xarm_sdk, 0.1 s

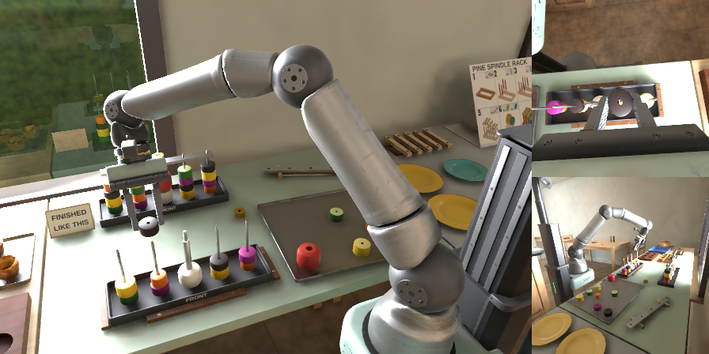R 445 -329 201, -1 50 -87, 100 1 0, 38. Base. Camera 467 358 718, -31 -79 -53, -93 36 1
arm.set_servo_cartesian([444.7, -328.9, 201.2, -179.7, -30.1, 90.2])
arm.set_gripper_position(293)
base.move(0.0, 0.0, 0.0)

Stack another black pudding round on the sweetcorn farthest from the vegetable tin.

arm.set_servo_cartesian([492.9, -327.5, 196.2, -180.1, -30.0, 90.2])
arm.set_gripper_position(289)
